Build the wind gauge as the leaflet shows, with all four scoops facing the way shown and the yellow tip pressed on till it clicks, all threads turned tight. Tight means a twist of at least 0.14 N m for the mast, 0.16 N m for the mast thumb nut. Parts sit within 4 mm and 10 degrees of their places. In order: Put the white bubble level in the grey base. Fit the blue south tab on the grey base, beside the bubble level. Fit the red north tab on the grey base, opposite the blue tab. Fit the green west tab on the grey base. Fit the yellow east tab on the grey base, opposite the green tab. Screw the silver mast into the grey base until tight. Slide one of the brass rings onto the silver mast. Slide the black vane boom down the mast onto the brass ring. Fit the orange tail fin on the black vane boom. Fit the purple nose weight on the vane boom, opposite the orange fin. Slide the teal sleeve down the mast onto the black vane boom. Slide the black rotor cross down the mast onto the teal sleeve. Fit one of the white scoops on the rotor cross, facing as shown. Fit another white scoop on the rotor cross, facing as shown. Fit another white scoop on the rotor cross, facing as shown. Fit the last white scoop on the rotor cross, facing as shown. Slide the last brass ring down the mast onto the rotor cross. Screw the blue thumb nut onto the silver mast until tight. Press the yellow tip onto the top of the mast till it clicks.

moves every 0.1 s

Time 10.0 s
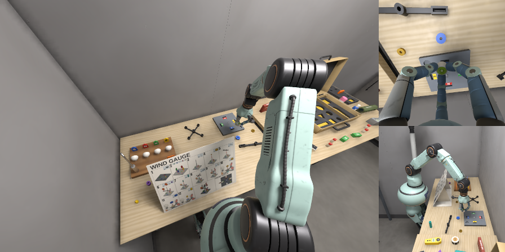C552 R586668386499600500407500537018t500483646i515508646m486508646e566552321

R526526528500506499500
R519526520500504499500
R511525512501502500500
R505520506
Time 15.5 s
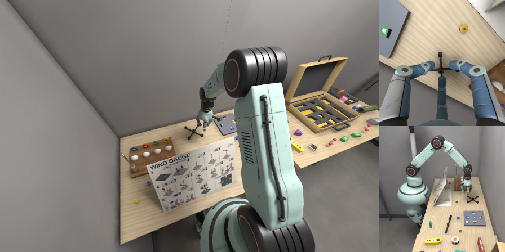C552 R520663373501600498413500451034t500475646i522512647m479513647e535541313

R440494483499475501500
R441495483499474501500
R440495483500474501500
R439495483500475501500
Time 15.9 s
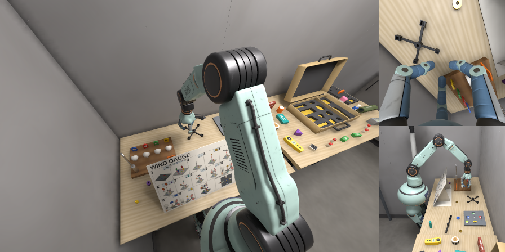C552 R497661366501600498434500425034t500475646i522512647m479513647e522541309

R439495484499475501500
R439496484499475501500
R439497483500475501500
R440497483500477502500
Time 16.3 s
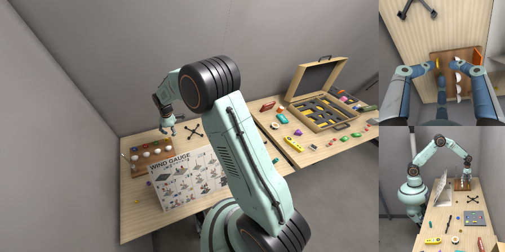C552 R467659358502600499472499404034t500475646i522512647m479513647e510543305

R439498483500478501500
R439499484501478501500
R439500484500479501500
R440502483500481501500
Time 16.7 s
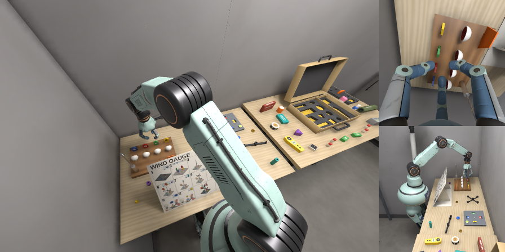C552 R443658351501600499500499400034t500475646i522512647m479513647e496551301

R440505483500482501500
R442510484501483501500
R446516485501485501500
R459522489500489501500
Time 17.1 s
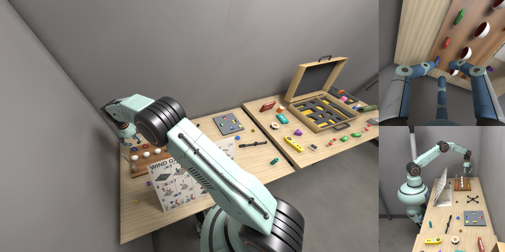C552 R416664343501600500528500404034t500475646i522512647m479513647e482566298

R473525493500493501500
R488522497500496502500
R497516499
R500508500
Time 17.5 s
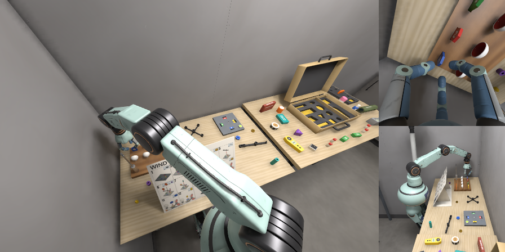C552 R410672342500600500533500406034t500475646i522512647m479513647e477576298

hold
hold
hold
hold
R501507501t500505500i496498500m504498500
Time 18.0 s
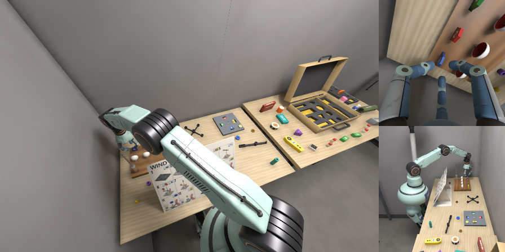C552 R410672342500600500533500406034t500475646i522512647m479513647e477576298

R501515501t500503499i495498498m505497498
R501519501t500503500i497498500m503498500
R500519501t500504499i495497498m505497498
R500516500t500501501i500500501m500500501
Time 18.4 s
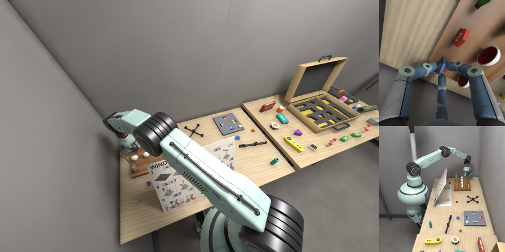C552 R411680342500600500533500406024t500480646i517510646m483510646e476580299

R500511500t500503499i495497498m505497498
R500506500t500499501i502501501m498501501
hold
hold
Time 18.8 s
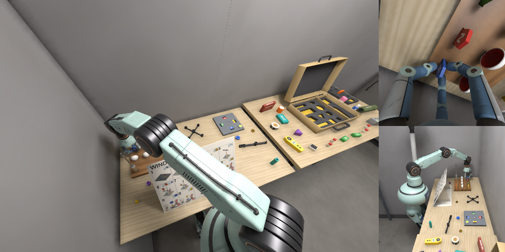C552 R411683342500600500533500406023t500480647i517510646m484510646e476582299

Rt500505500i497498501m503498501
hold
Rt500505500i496498500m505497500
Rt500505500i495497500m505497500
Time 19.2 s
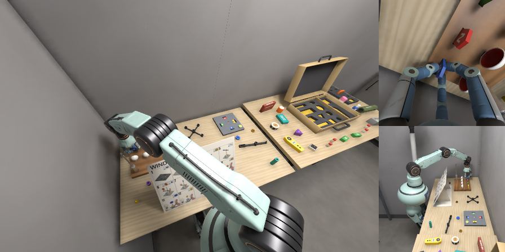C552 R411683342500600500533500406016t500485647i514508647m486508647e476582299

Rt500505500i495497500m505497500
Rt500505500i495497500m505497500
Rt500500499i494497499m501499499
Ri494496499
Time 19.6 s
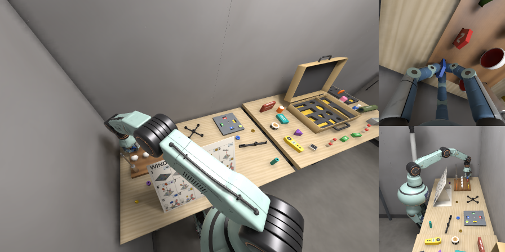C552 R411683342500600500533500406009t500487647i509506647m490507647e476582299

Rt500500499i494496499
Rt500506498i497497497m505496497
Rt500511495i492494493m512493494
Rt500515493i487491490m516490491
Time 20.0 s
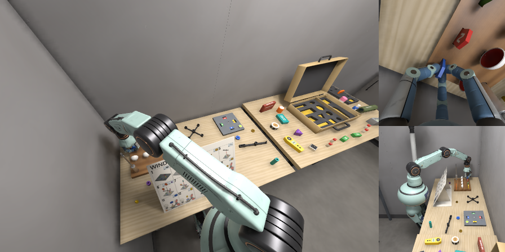C552 R411683342500600500533500406004t500488647i506505646m493505645e476582299

Ri485490489m515490490
Rt500514493m513491491
hold
Ri486490490
hold
R501498500
R501491500
R501482500500501500500
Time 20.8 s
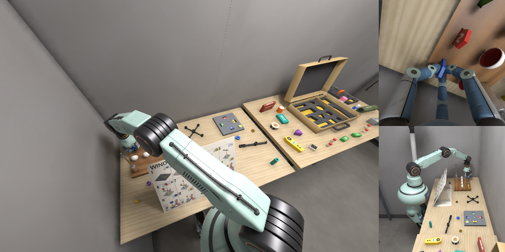C552 R411681342500600500533500405002t500488646i506505646m494505645e476581299

R505473501500505500500
R512467504500509500500
R528466508500514500500
R542468511500518499500
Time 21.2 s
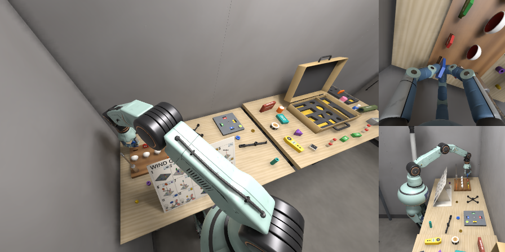C552 R417668344499600500520501402002t500488646i506505646m494505645e481568299

R551474513499522499500
R555482515499524500500
R558488516499526499500
R558492515499528499500
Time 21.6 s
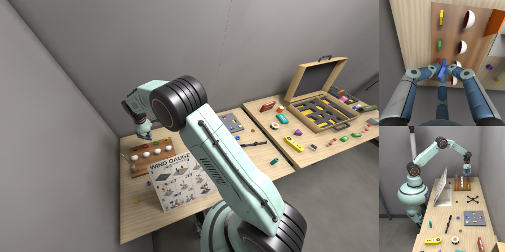C552 R438660350499600500489500401002t500488646i506505646m494505645e495551301

R558495515499530499500
R558496516499530499500
R559497516499531499500
R558499516500533499500
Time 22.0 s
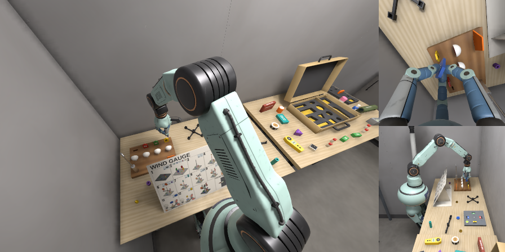C552 R463658357499600499447498415002t500488646i506505646m494505645e509543304

R558500516500534499500
R558501516499534499500
R558502516499534499500
R558502517500534499500
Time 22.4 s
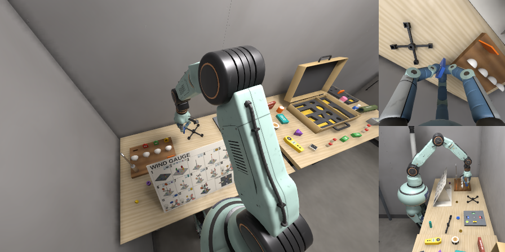C552 R492658365499600498409498459002t500488646i506505646m494505645e521539307

R558503517500535499500
R558504516500535499500
R558504516500534499500
R557504517500533499500
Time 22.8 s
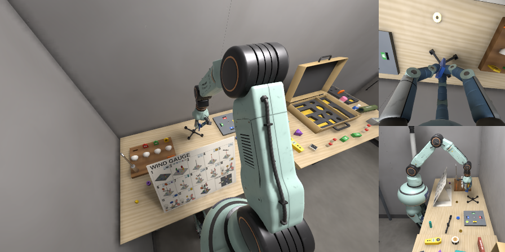C552 R518659372498600498401498511002t500488646i506505646m494505645e533539311

R558505517500534499500
R557506517500532498500
R557506517501531498500
R557507516501530499500
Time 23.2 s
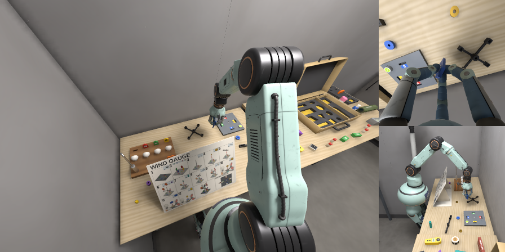C552 R543662380499600499418500558002t500488646i506505646m494505645e545542315

R558508516501529499500
R557511516500527499500
R554515516500525499500
R549520514501523499500
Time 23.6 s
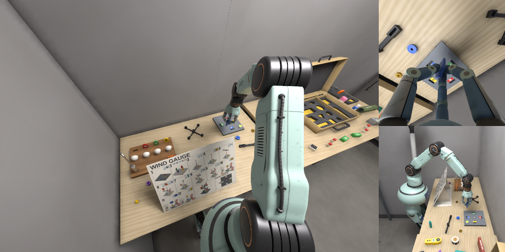C552 R568667387499600499449500586002t500488646i506505646m494505645e558550321

R537524510501518499500
R524526506501512499500
R511522503501506499500
R503516501
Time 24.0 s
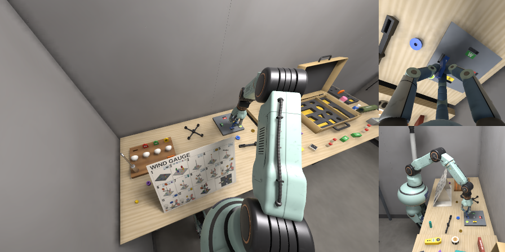C552 R580677390500600500467500595002t500488646i506505646m494505645e564559326

R500508500
hold
hold
hold
hold
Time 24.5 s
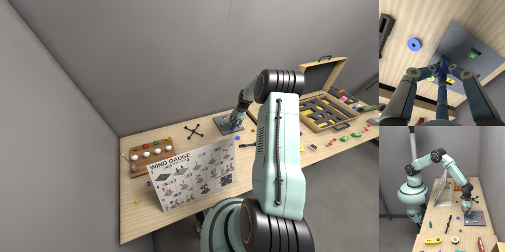C552 R580679390500600501467499594002t500488646i506505646m494505645e564560326

R500501501498500499500
R499503501495501497500
R498504501495501496500
R499505501497500498500
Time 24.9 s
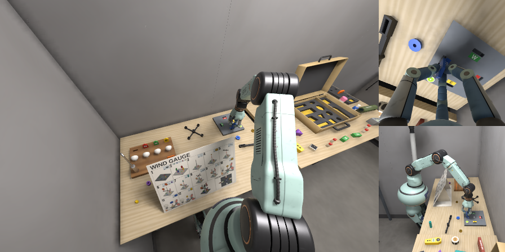C552 R580680390504600495468506595002t500488646i506505646m494505645e563563328

R500506500
R500506500
R500505500
R500505500
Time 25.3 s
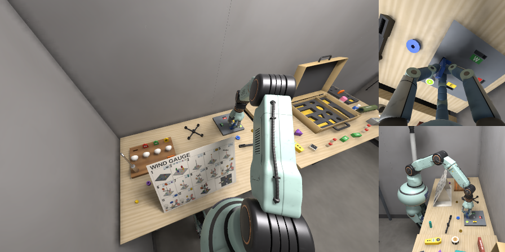C552 R580683390504600494468506594002t500488646i506505646m494505645e563565329

R500506500
R500506500
R500505500
R500504500
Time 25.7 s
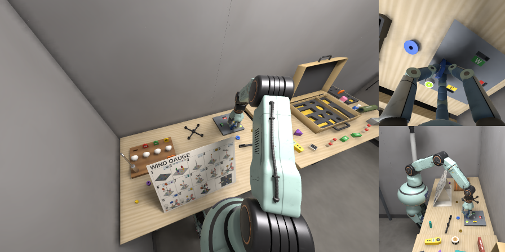C552 R580685390504600494468507594002t500488646i506505646m494505645e563567330

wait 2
Rt500513493m513491491
Rt500508495i492494494m508494494
R500500500t500499499i503500499m497500499
Rt500492500i511505501m489505501
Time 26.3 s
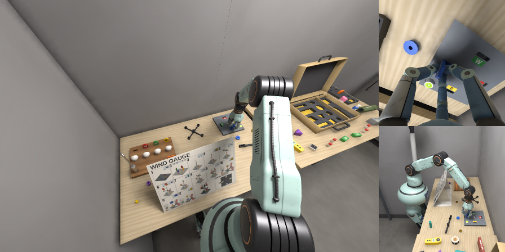C552 R580686390504600494468506594006t500486646i507506645m493506645e563567330

Rt500492500i512505501m488505501
Rt500493501i511505502m489505502
Rt500497500i505502501m496502501
Ri501501500
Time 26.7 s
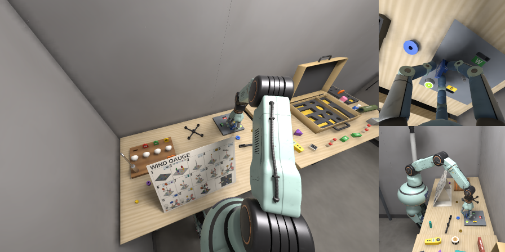C552 R580686390504600494468506594026t500479646i518510647m482510646e563567330

Rt500501500
hold
R500498501
R500488501
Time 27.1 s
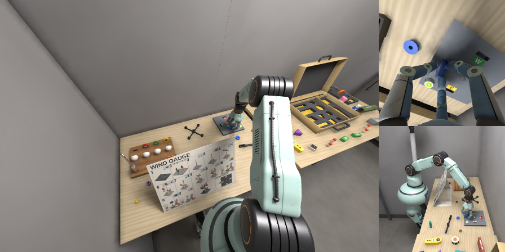C552 R580685390504600494468507594025t500480647i518511646m482510647e563567330

R499478501
R496471501
R491468500500501500500
R477469496
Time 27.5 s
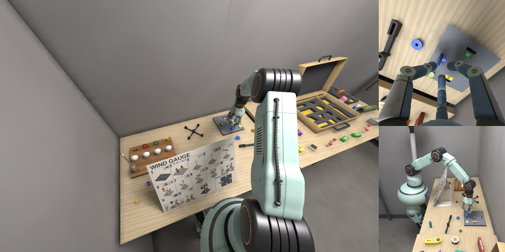C552 R577672390504600495469506595025t500480647i518511646m482510647e561559326

R462473491
R451478488499499499500
R444483485499498499500
R442488484
